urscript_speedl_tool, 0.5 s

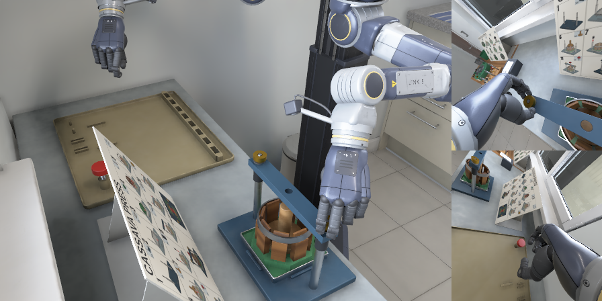R -273 451 959, 0 100 0, 2 0 -100, 20, tips 16 23 106, 17 71 108, 6 43 74, -10 41 66, -21 39 60. L 176 517 499, 1 100 0, 26 0 96, 27, tips 15 -25 124, 24 -67 125, 6 -67 124, -10 -40 65, -21 -39 59. Base. Camera 725, 0 59 81, 100 1 0

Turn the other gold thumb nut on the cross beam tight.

speedl(in_tool([0.000, 0.000, 0.000, 0.00, 0.00, 0.00]), a=5) # right
rq_move(202) # right
set_thumb([0.000, 0.000, 0.000]) # right
set_index([0.000, 0.000, 0.000]) # right
set_middle([0.000, 0.000, 0.000]) # right
set_ring([0.000, 0.000, 0.000]) # right
set_little([0.000, 0.000, 0.000]) # right
speedl(in_tool([0.000, 0.000, 0.000, 0.00, 0.00, 0.00]), a=5) # left
rq_move(237) # left
set_thumb([0.004, -0.047, -0.015]) # left
set_index([-0.003, 0.023, -0.008]) # left
set_middle([0.000, 0.026, -0.009]) # left
set_ring([0.000, 0.000, -0.005]) # left
set_little([0.001, 0.000, -0.006]) # left
set_base([0.000, 0.000, 0.000])
